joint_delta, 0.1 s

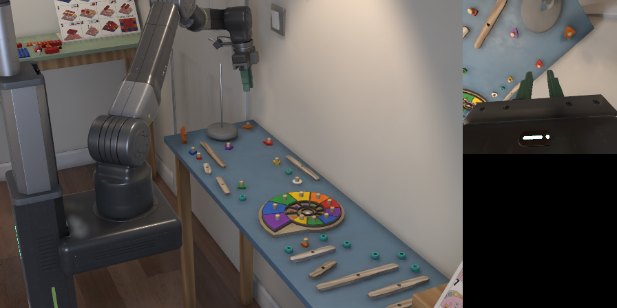R joints -46 58 47 -8 75 89, 596 425 196, 9 -9 -99, 66 75 -1, 26. Torso joints 481. Base. Camera -278 -1510 981, 35 83 -44, 92 -39 -2

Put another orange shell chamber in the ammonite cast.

R481563421480510492500 B500500500
